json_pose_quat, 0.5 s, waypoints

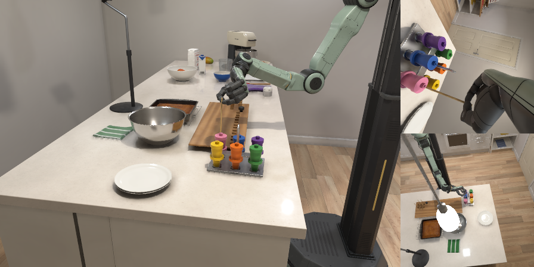R 618 410 246, 66 63 -40, -69 72 1, 0, tips 22 46 129, 25 64 131, 8 54 76, -14 51 67. Base. Camera 496 1556 588, 16 -91 -38, -98 -17 0
{"arm": {"position": [0.618, 0.410, 0.246], "rotation": [0.507, -0.309, 0.778, 0.206], "gripper": 0.000, "thumb": [0.022, 0.046, 0.129], "index": [0.025, 0.064, 0.131], "middle": [0.008, 0.054, 0.076], "ring": [-0.014, 0.051, 0.067]}, "base": [0.000, 0.000, 0.000]}

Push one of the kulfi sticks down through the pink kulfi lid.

{"arm": {"position": [0.618, 0.411, 0.198], "rotation": [0.506, -0.309, 0.779, 0.205], "thumb": [0.024, 0.063, 0.119], "index": [0.029, 0.046, 0.118], "middle": [0.008, 0.053, 0.077], "ring": [-0.014, 0.051, 0.068]}}
